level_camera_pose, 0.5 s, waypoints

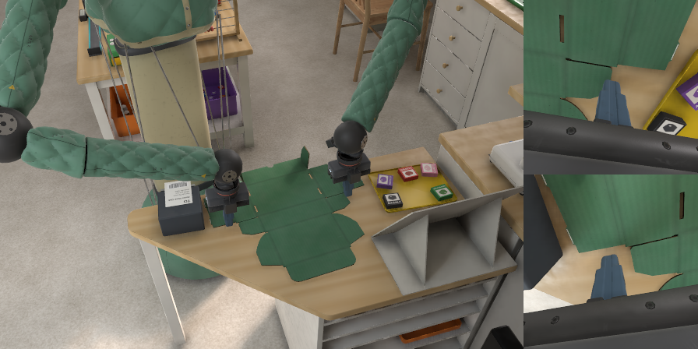R -142 1037 906, -5 100 -2, 96 5 28, 0. L 206 1038 1007, 5 100 1, 96 -5 28, 0. Camera 1068, -3 69 72, 100 5 0
R464759476495600498596505528000 L551760502505600501596495528000

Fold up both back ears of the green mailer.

R469764475495600498595505531000 L554764503504600501595495531001
